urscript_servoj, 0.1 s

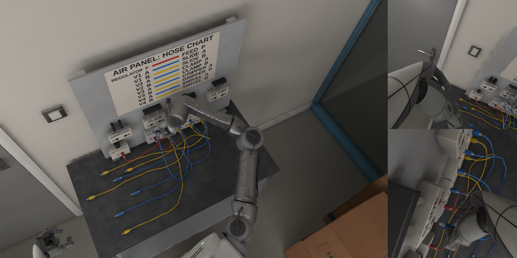R joints 84 73 -64 82 -78 81 -33, 696 -268 215, 50 68 -53, -15 -54 -83, 0, tips 18 41 123, 19 63 124, 7 49 67, -11 46 60. L joints 99 110 -61 108 -53 60 -116, 462 278 449, 15 -80 -59, -97 -24 8, 13, tips 16 -30 122, 18 -72 123, 7 -47 80, -11 -43 71. Torso joints 526. Base. Camera 10 137 1598, 36 -35 -87, -67 -75 2
servoj([1.4684, 1.2790, -1.1175, 1.4301, -1.3535, 1.4060, -0.5768]) # right
rq_move(255) # right
set_thumb([0.018, 0.041, 0.123]) # right
set_index([0.019, 0.063, 0.124]) # right
set_middle([0.007, 0.049, 0.067]) # right
set_ring([-0.011, 0.046, 0.060]) # right
servoj([1.7311, 1.9231, -1.0687, 1.8914, -0.9200, 1.0463, -2.0182]) # left
rq_move(223) # left
set_thumb([0.016, -0.030, 0.122]) # left
set_index([0.018, -0.072, 0.123]) # left
set_middle([0.007, -0.047, 0.080]) # left
set_ring([-0.011, -0.043, 0.071]) # left
set_torso([0.526])
set_base([0.000, 0.000, 0.0000])

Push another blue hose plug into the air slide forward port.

servoj([1.4891, 1.2697, -1.1459, 1.3988, -1.3478, 1.4034, -0.6039]) # right
set_thumb([0.018, 0.049, 0.120]) # right
set_index([0.020, 0.056, 0.120]) # right
set_thumb([0.017, -0.030, 0.123]) # left
set_middle([0.007, -0.047, 0.079]) # left
set_ring([-0.011, -0.044, 0.070]) # left
set_base([0.000, 0.000, 0.0001])
